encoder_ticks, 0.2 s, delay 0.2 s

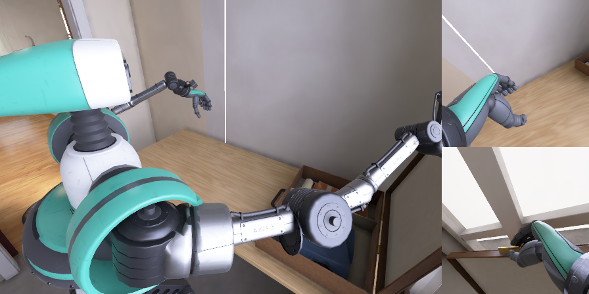R joints 80 27 -29 37 -2 -51 105, 784 -490 485, 86 3 -51, 9 -99 9, 10, tips 15 35 123, 21 60 125, 4 61 125, -13 65 122, -27 66 109. L joints 42 73 -20 111 60 -73 46, 524 367 417, 22 -13 -97, -95 -27 -18, 61, tips 15 -9 124, 21 -85 125, 4 -85 125, -13 -85 122, -28 -88 109. Torso joints 343. Base. Camera -19 -452 785, 54 68 -50, 78 -62 -1
2960,2357,1715,2468,2020,1470,3243,10,15,35,123,21,60,125,4,61,125,-13,65,122,-27,66,109,2527,2881,1824,3317,2726,1215,2570,61,15,-9,124,21,-85,125,4,-85,125,-13,-85,122,-28,-88,109,343,0,0,2048

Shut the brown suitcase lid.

2933,2378,1674,2570,2046,1410,3211,10,15,36,123,21,60,125,4,60,125,-13,64,121,-27,65,109,2528,2881,1824,3316,2727,1215,2569,62,15,-9,124,21,-86,125,4,-85,125,-13,-85,122,-28,-87,109,342,0,0,2048
